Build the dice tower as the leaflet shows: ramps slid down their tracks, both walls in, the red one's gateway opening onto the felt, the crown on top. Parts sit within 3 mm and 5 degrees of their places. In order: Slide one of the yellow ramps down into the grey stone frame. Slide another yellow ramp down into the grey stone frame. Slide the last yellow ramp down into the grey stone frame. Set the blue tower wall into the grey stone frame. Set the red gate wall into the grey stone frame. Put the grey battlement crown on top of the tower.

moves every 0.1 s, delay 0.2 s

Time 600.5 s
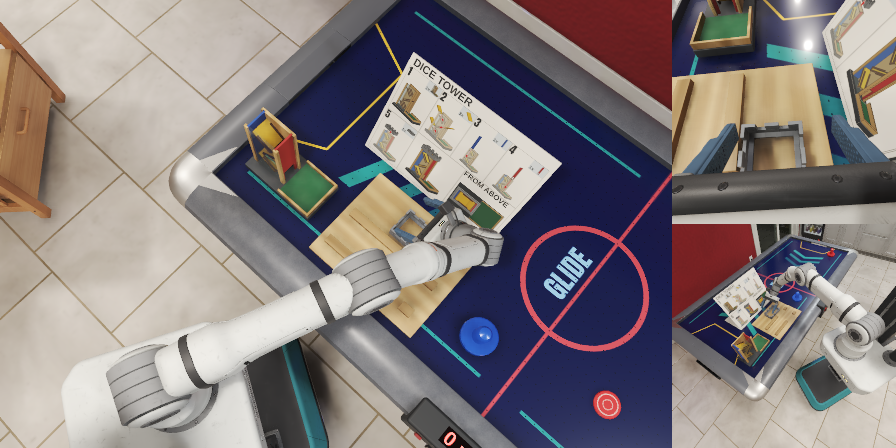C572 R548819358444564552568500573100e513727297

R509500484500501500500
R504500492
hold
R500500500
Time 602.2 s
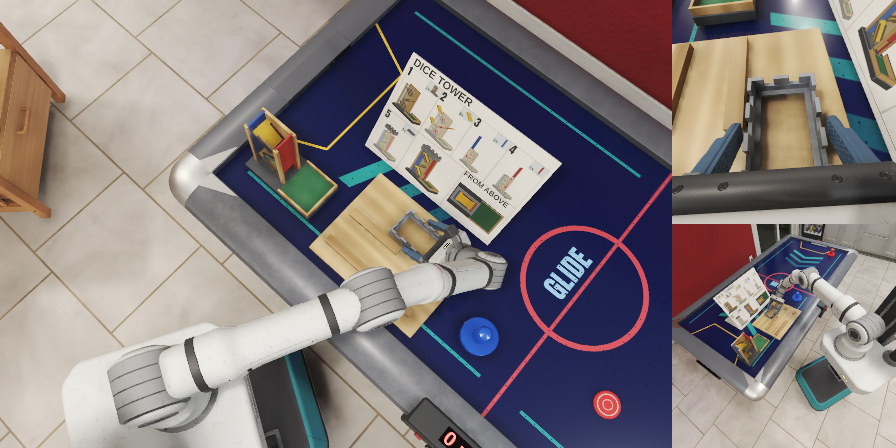C572 R552830349445565553569500572089e515735292

hold
hold
hold
R500499500
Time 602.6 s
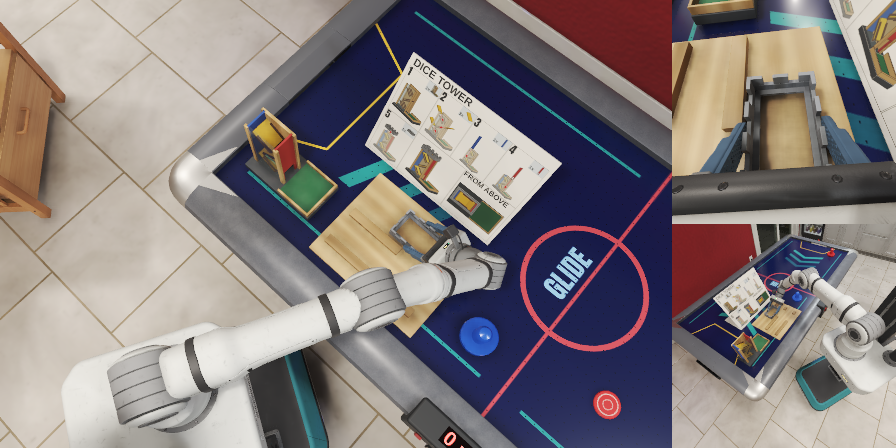C572 R552830350445565553569500572077e515735292

R500493500500500500493
R500486500500500500504
R500482500
R500482500
R499489500
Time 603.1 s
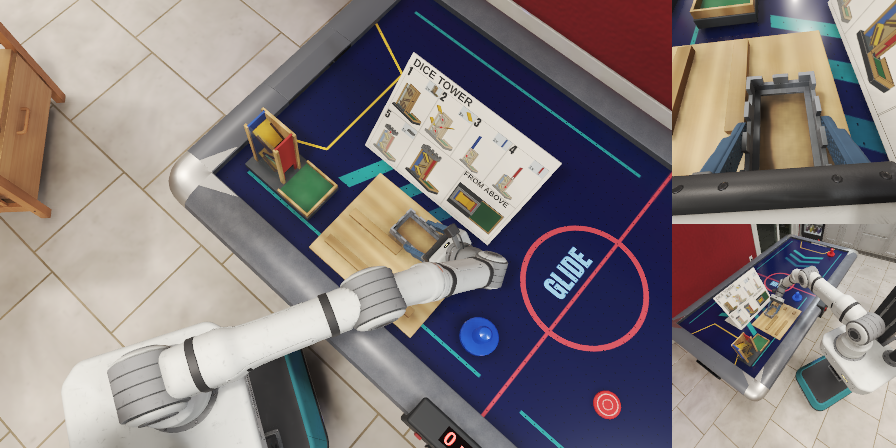C572 R552827349445565553569500572077e515733292

hold
hold
hold
hold
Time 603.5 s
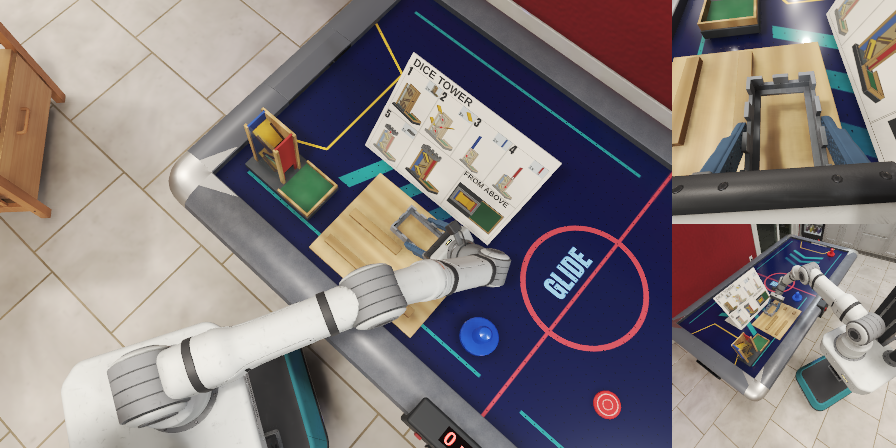C572 R551822349445565553569500572077e515728292

hold
R496496502
R490491506
R482484510
R475478514
R468472518
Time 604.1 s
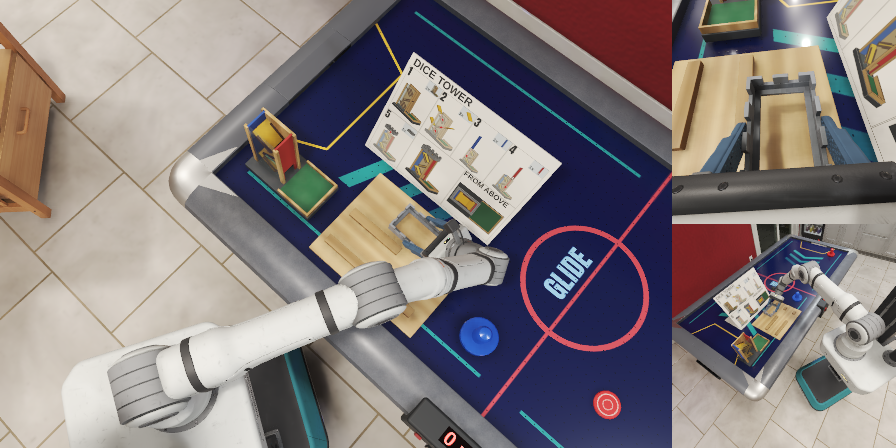C572 R549821351445565553569500572077e514725293

R463468520
R462467521499499500500
R462467521
R462467521500499501500
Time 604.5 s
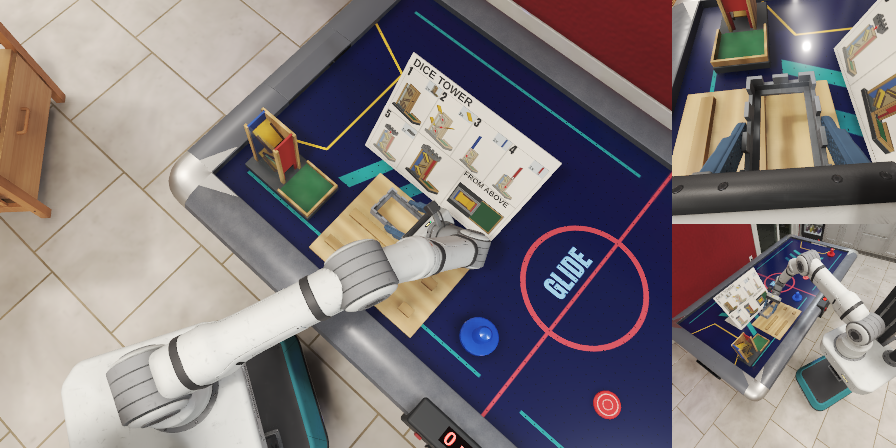C572 R536810358445565553569499572077e508707298

R462466521
R462466522
R462467521
R462467521
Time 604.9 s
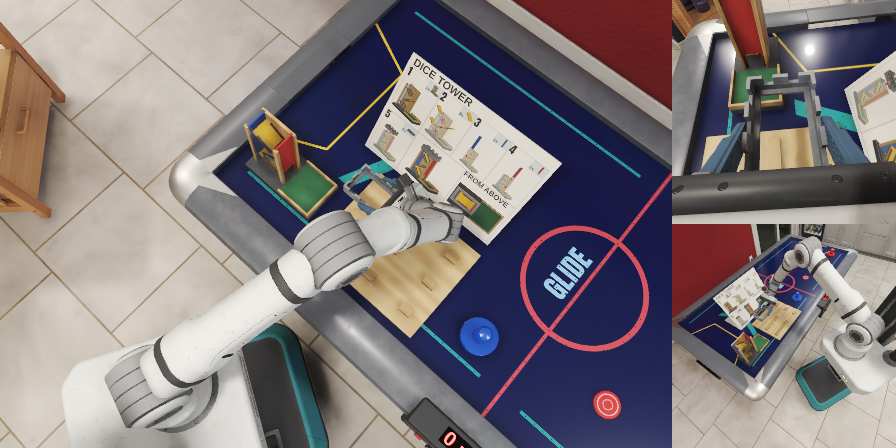C572 R520795367444565552568500573077e498691303

R462467521
R461469522500499500500
R460473523
R458479524
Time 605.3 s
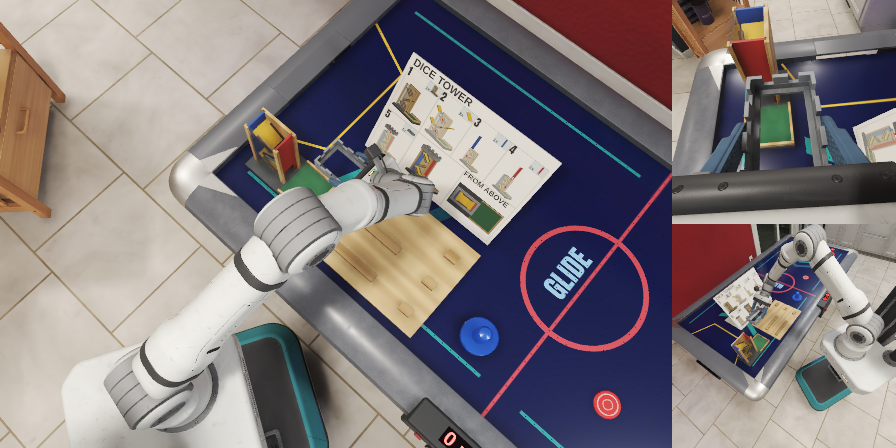C572 R503781377444565552568500573077e485677306

R456485524
R454491525500499501500
R454496525
R458501524
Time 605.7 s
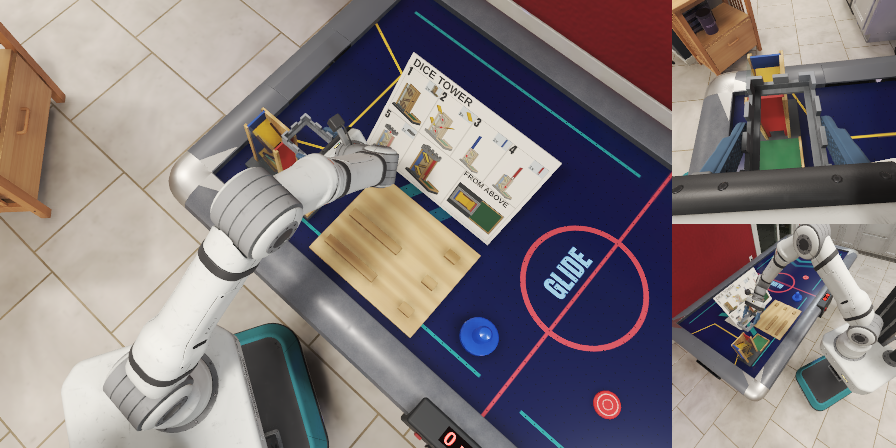C572 R485772387444565552568500574077e472668310

R464505520
R475508514
R484509508
R492509504
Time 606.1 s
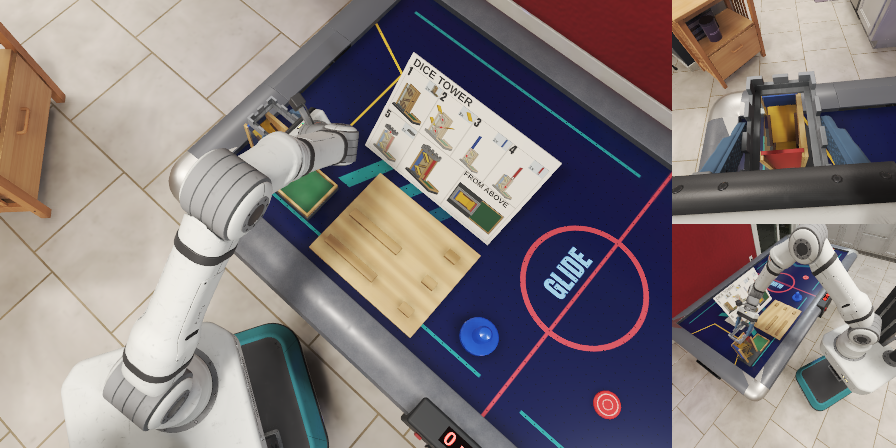C572 R466772398443565551567500574077e463667315

R498507501
R500504500
hold
hold
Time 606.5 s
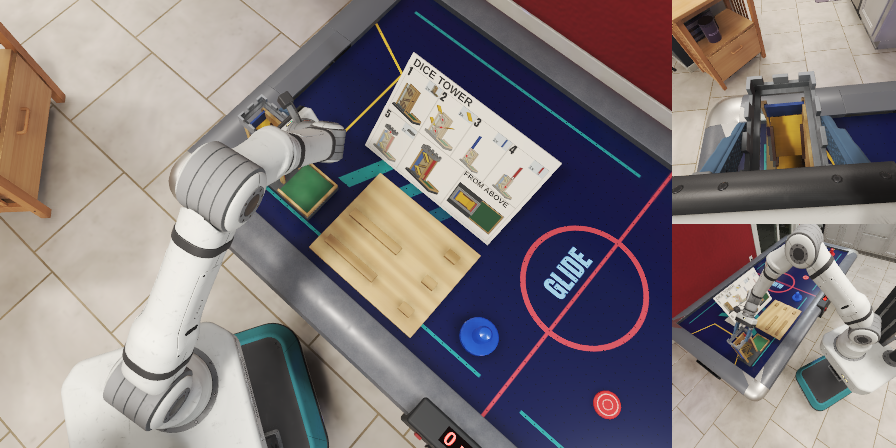C572 R462776400443564551567500574077e462669318

hold
R500501500
R500502500
R499504501501499500500
R498505501
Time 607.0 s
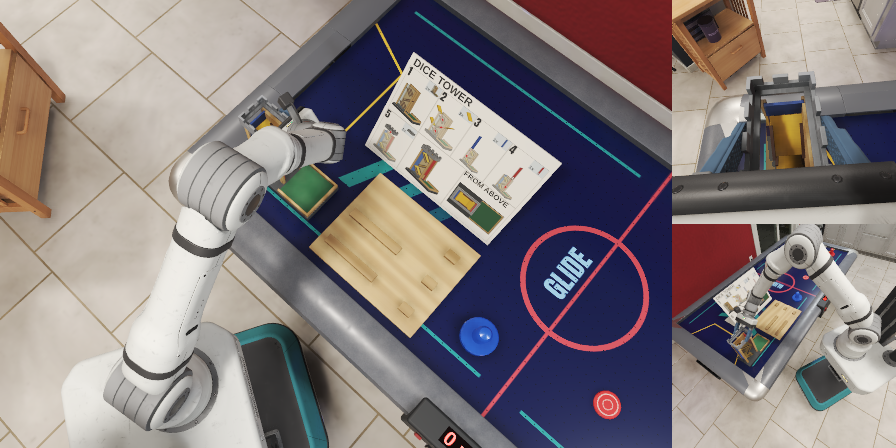C572 R462776400443564551567500574077e462669319

R498504501501500500500
R499502501
hold
hold
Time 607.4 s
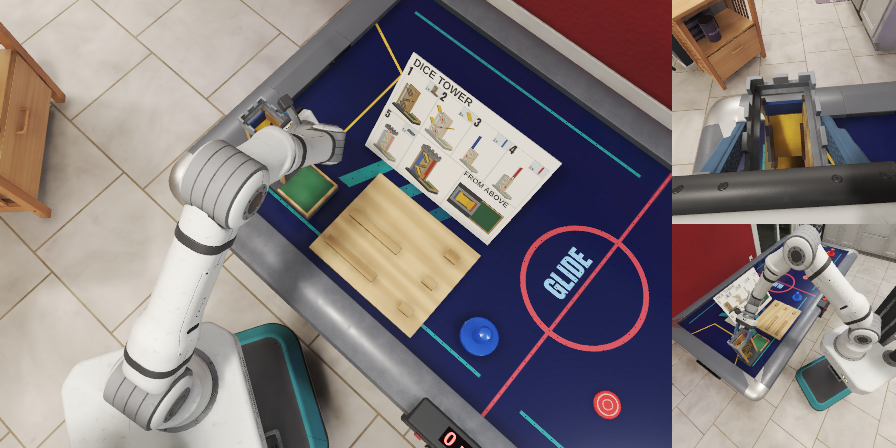C572 R461778401443564552567500575077e462670320

hold
R500500500
R500501500
R501502500
R501503500
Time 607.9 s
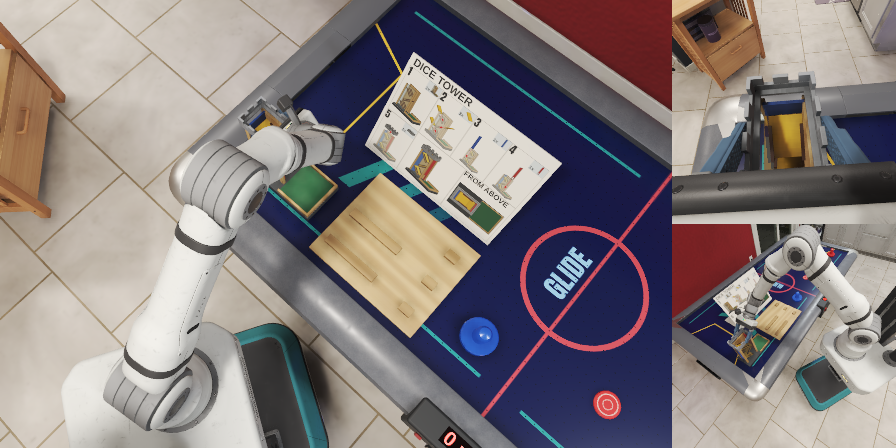C572 R461779401443564552567499574077e463670320

R500505500
R500506500
R500505500
R500504500
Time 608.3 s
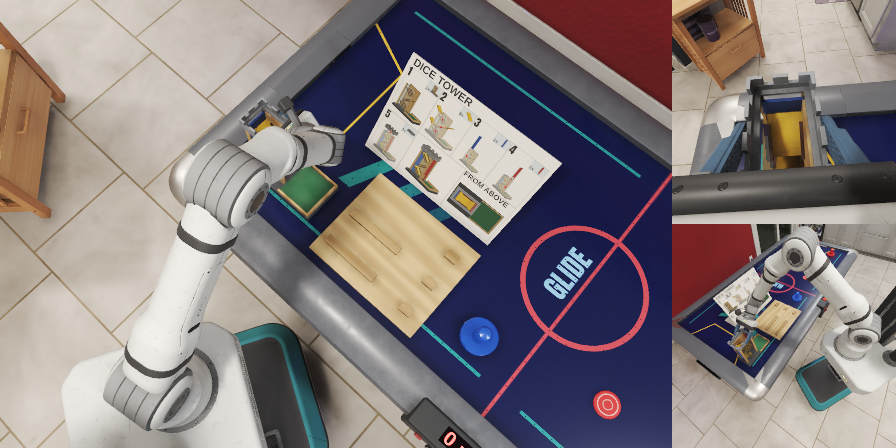C572 R461780401443564552567499575077e463671321

hold
R500500500500499499500
hold
hold
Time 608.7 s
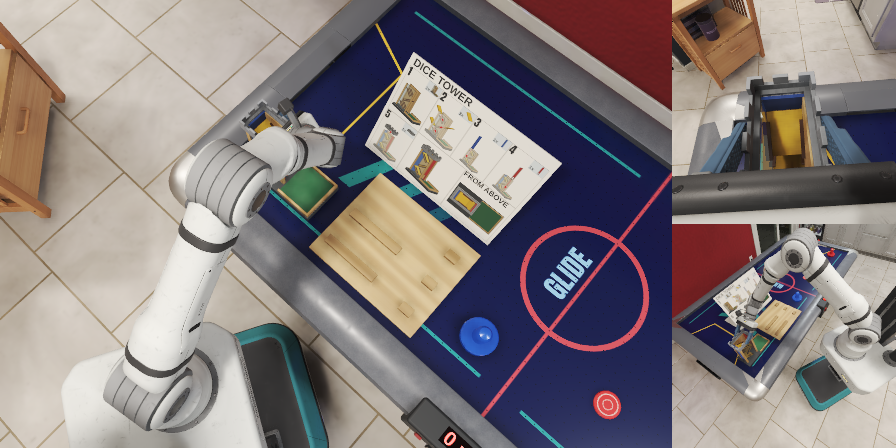C572 R461782401443564552567499575077e463672321

R500500500500500500523
hold
hold
hold
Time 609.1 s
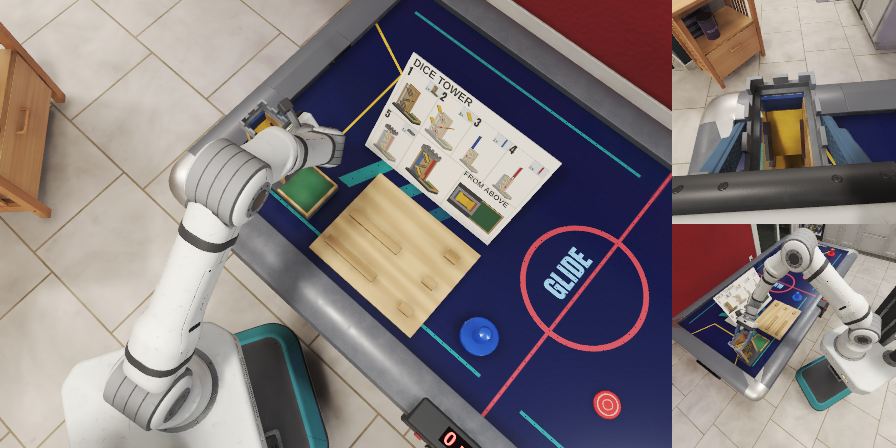C572 R461782401443564551566499575083e463672321

hold
hold
R501499500
R501496499
R502491498500500500506
